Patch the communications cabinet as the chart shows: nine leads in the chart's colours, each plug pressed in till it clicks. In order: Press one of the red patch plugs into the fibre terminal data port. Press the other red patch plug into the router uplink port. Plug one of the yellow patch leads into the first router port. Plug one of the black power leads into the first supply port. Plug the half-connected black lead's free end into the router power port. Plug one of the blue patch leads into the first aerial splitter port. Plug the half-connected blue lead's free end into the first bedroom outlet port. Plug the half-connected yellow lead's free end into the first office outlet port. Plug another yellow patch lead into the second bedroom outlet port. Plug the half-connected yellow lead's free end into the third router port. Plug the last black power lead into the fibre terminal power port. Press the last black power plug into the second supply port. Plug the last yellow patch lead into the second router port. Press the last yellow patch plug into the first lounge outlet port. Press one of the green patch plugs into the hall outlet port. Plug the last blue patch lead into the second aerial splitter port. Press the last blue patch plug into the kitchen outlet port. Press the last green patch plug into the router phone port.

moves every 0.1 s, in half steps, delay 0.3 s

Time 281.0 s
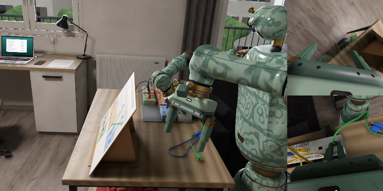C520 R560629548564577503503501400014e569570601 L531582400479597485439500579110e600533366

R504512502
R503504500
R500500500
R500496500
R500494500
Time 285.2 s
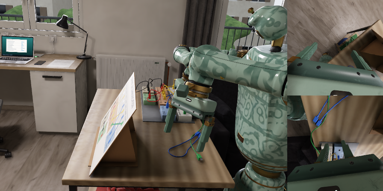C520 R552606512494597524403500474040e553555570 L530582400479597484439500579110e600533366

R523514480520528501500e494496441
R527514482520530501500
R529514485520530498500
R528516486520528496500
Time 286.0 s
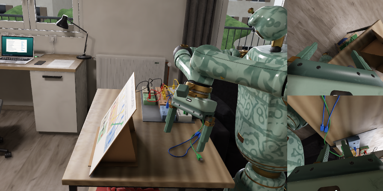C520 R561612504509585551401500516040e550554548 L531582400479597484439500579110e600534366

R523526490519528491500
R519528491518528490500
R517530493516528491500
R514534495513522491500
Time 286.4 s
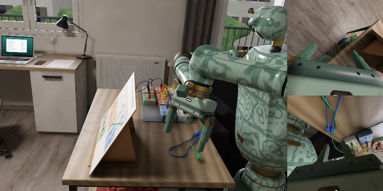C520 R568618501527575561409500541040e551562538 L530582400479597484439500579110e600534366

R510536496509516495500
R504522499503508497500
hold
R501500502
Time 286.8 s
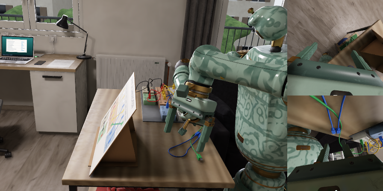C520 R571626500544565562418500558040e553571535 L530582401479597484439500579110e600534366

hold
R500502500500500500472
R497518500
R497534503500498500500
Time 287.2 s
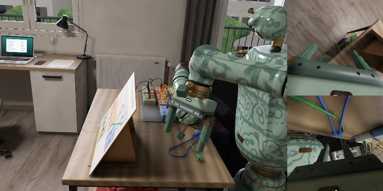C520 R571628500546564562419500559040e553571535 L531582400479597485439500579110e600534365

R497534503
R498528501
R502522499
R502518499
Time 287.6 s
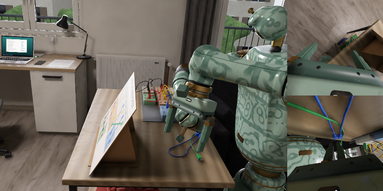C520 R571632500545564562419500559012e554575534 L530583400479597485439500579110e600534365

R501514502
R501510502
hold
hold
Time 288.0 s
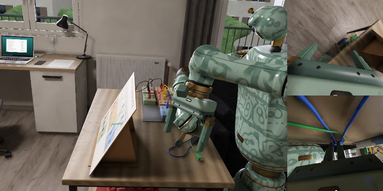C520 R570637500545564562419500559012e555578534 L530582400479597485439500579110e600534365

R500498500500500500488
hold
hold
hold
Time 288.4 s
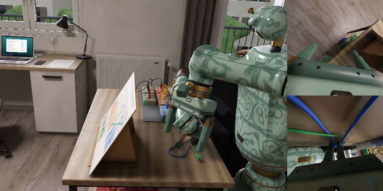C520 R570638500545564562419500558011e555578534 L530582400479597485439500579110e600534365

hold
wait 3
R502500499
R506500495
R509500492
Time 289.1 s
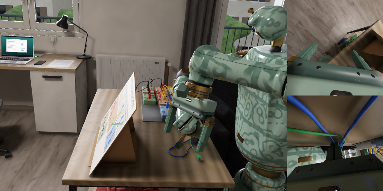C520 R570638500545564562419501559002e555578533 L530582400479597485439500579110e600534365

R509500489
R511500488
R511500488
R509498489498500501512
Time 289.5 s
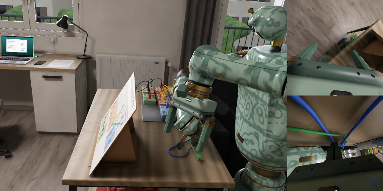C520 R572638498545564562419500558002e555578532 L531582400479597484439500579110e600534365

R508498493
R504500499500500500500
hold
R500496500
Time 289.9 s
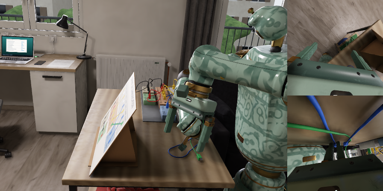C520 R574638496545564562419500558014e556579530 L531582400479597485439500579110e600534366

R500482500
R500466506500500500516
R495458528
R491458550500502500520
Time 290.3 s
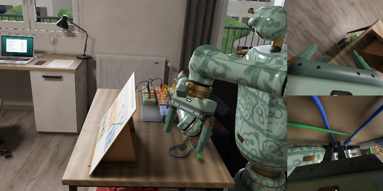C520 R574637496545564562419500558014e556578530 L530583400479597485439500579110e600534365

R489468557500506500500
R491482553500508500500
R495492534
R499496511502502499500
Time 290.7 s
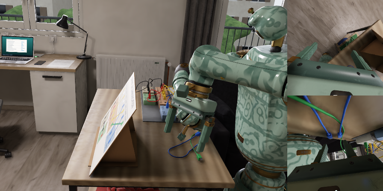C520 R572629505546565561420500560050e552572541 L530582401479597485439500579110e600534365

hold
hold
R503514500501504502471
R503528500501510502500
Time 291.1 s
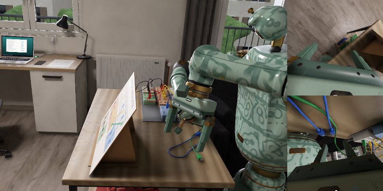C520 R571627509548564560422501562050e552572546 L531583400479597485439500579110e600534365

R502534499
R502534499
R503528500
R503522500e507522502
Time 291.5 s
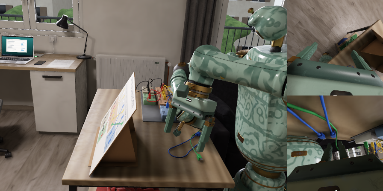C520 R571633509550564558424500566021e552576546 L530582401479597484439500579110e600534365

R500512500
hold
hold
R500500500500500500479
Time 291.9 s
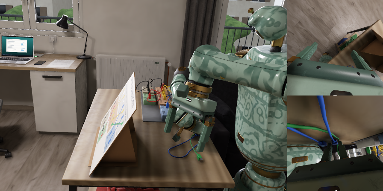C520 R571638509550564558424500566021e554580546 L530582401479597484439500579110e600533366

hold
hold
hold
hold
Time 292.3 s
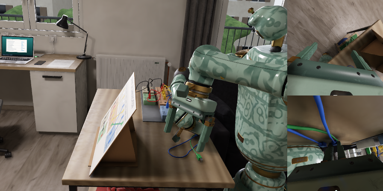C520 R571638509550564558424500566014e554580546 L531582400479597484439500579110e600533366

hold
R500480500495494504500
R497462500491486505500
R497460500488478508500
R496466501485472510500
R491468502482470510500
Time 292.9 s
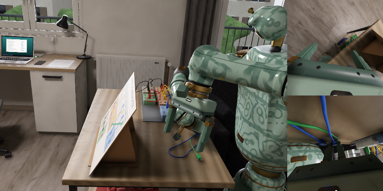C520 R571634509546567558421500561014e553577546 L530582400479597485439500579110e600533365

R490470504482470510500
R490472506481470509500
R488472508481470509500
R487474509481470506500
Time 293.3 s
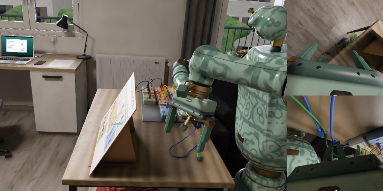C520 R569627509527578557409500542014e551569549 L530582400480597485439500579110e600533365

R485474510480470504500
R485476513480470504500
R483478514480470504500
R482482516480470502500
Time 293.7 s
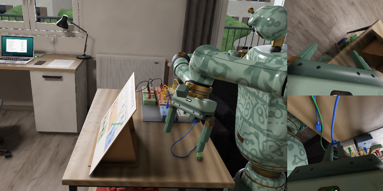C520 R566621511510587549402501520014e550562555 L530583400479597485439500579110e600533365

R480484517479470500500
R480486520480470499500
R480488520480470499500
R482490519480470499500
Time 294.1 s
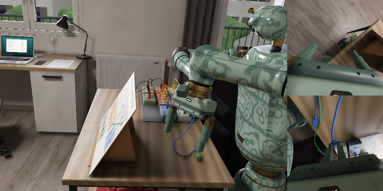C520 R562617514499594535400501496014e552558567 L530582400479597485439500579110e600533365

R482490519480470496500
R480490520479468494500
R483492520481470493500
R483494520481470493500
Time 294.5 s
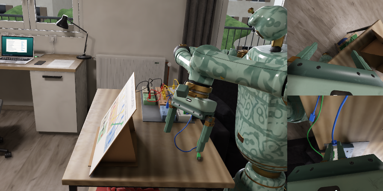C520 R557614519495598520404501472014e556558580 L531582400479597485439500579110e600533365

R483494520482470492500
R483494520481470490500
R483494520482470489500
R484494522484470488500
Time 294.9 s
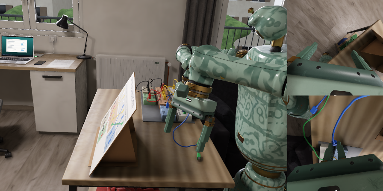C520 R553613523498600504413501450014e562559593 L530582400479597485439500579110e600533365

R486496523484470488500
R486496523485470486500
R486496523487470485500
R486496523487468485500
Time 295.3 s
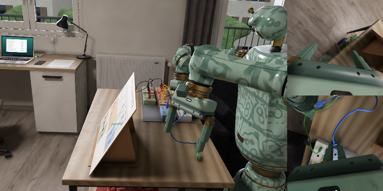C520 R549612528508599492427500431014e568560602 L530582400479597485439500579110e600533365

R486496523487468485500
R487496525488470484500
R487498525490470482500
R486498526491468481500
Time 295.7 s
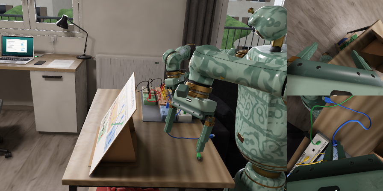C520 R546611533523596485446500416014e570560604 L530582400479597485439500579110e600533365

R486498526493468480500
R487500527494470481500
R488504526494470481500
R490508525497468481500
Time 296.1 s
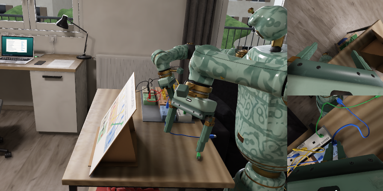C520 R543611539541590486467500405014e568558602 L530582401479597484439500579110e600533365

R489514523497468481500
R492524521497470481500
R495534518500474484500
R496540511501484492500
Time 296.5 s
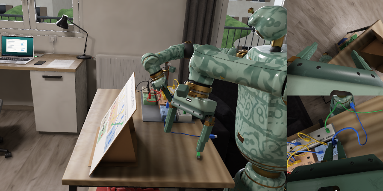C520 R540612544554584493487500401014e565556597 L530582401479597484439500579110e600533366

R498538504500494497500
R501522502
hold
hold
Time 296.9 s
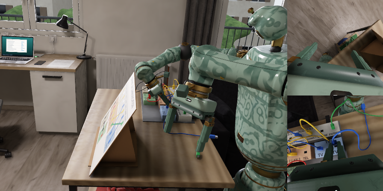C520 R539621548563577502503500400014e560558589 L530582400479597484439500579110e600533366

hold
R498508501501500502500
R497514503
R500512503501500502500
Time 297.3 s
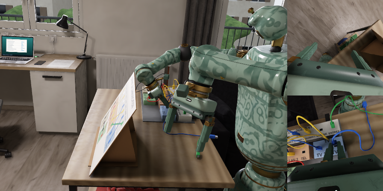C520 R539622548563578502503500400014e560559589 L530582400479597484439500579110e600533366

R501508502
R500508500
R500510500
R503512500
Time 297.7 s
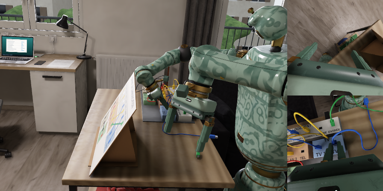C520 R539625548562578503503501400014e560560589 L530582401479597484439500579110e600533365

R503510500
hold
hold
hold
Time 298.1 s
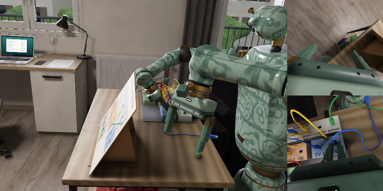C520 R539627548562578503503501400014e559561588 L531582400479597485439500579110e600533366

hold
R503510500
R503520500
R504522502
R506522500
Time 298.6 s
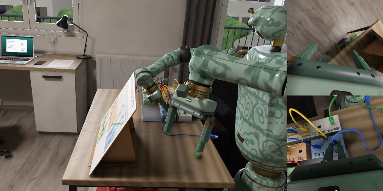C520 R539627548562578503503501400014e559561588 L531582400479597485439500579110e600533365

hold
hold
R503510500
R501504502
R500498500
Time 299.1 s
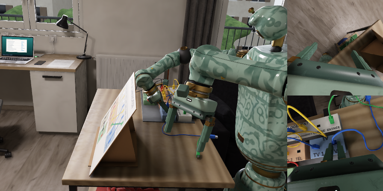C520 R539629548563578503503501400014e559563588 L531583400479597485439500579110e599533366

R498494501
R498492501
hold
hold
R497496500
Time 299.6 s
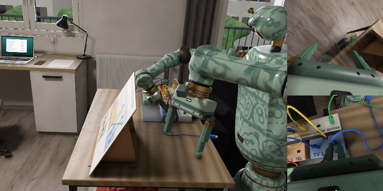C520 R539629548562578503503501400014e559562588 L530583400480597484439500579110e600534365

R499498498500500500510
R497500500
hold
hold
R502496499
